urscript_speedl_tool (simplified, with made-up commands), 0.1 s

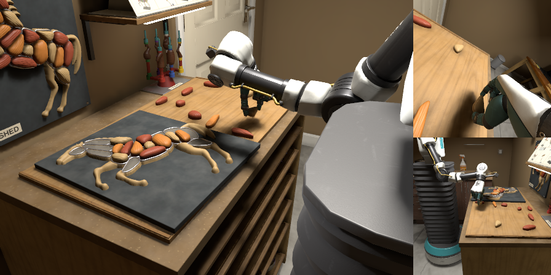R 132 409 936, 0 100 0, 72 0 69, 27, tips 15 16 124, 15 72 126, 7 44 65, -9 41 58, -21 40 52. Base. Camera 471, -1 47 88, 100 1 0

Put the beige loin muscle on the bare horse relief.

speedl(in_tool([0.000, 0.000, 0.000, 0.00, 0.00, 0.00]), a=5)
rq_move(224)
set_thumb([0.000, 0.000, 0.000])
set_index([0.000, 0.000, 0.000])
set_middle([0.000, 0.000, 0.000])
set_ring([0.000, 0.000, 0.000])
set_little([0.000, 0.000, 0.000])
set_base([0.000, 0.000, 0.00])
